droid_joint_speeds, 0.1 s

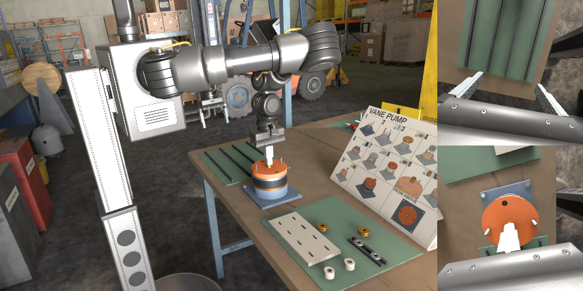R joints 96 31 -118 128 -67 -10 100, 396 -217 124, 0 0 -100, -99 10 0, 0. L joints 97 50 -114 122 -59 0 64, 427 264 147, -2 -25 -97, -100 9 -1, 110. Torso joints 839. Base. Camera -148 -1005 575, 39 85 -37, 89 -45 -11

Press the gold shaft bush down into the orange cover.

[0.17, 0.17, -0.03, 0.11, 0.00, 0.10, -0.06, 1.00, 0.00, 0.01, 0.00, 0.02, 0.00, -0.01, 0.01, 0.00, 0.002, 0.000, 0.000, 0.00]
